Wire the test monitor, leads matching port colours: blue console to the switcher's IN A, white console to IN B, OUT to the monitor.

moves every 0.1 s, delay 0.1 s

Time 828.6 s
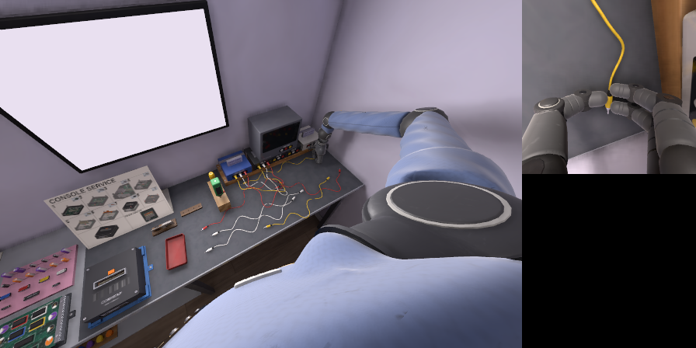C552 R596730460508599513496487599003t500487659i515510660m485513661e629588363 E471552

Rt500504498
hold
R499497498i500495497m500497498
R500492497501500500500t500505497m500496498
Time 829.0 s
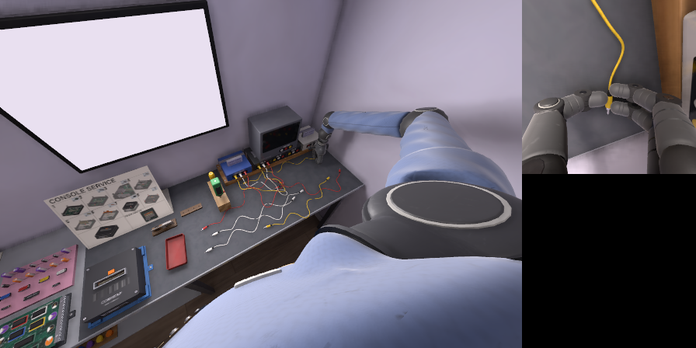C552 R596730460508599513496487599003t500487659i515510661m485514660e629588363 E471552

R502484497
R505473496501499500500
R507464495502498500500t500507497i500494497m500495498e516481492
R508457494503498500500e519477490
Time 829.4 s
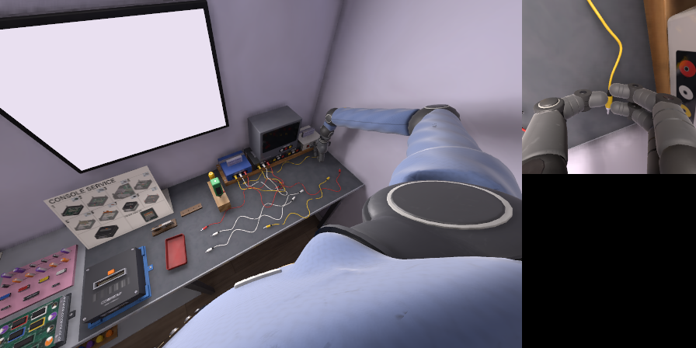C552 R597722459508599515495485599002t500487659i515510660m485513660e633584360 E471552

R508452495503497501500t500507496i500493496m500494497
R509451497504496501500t500508495i500492496
R509452499505496501500
R508452499505496501500t500509494i500491495m500492496
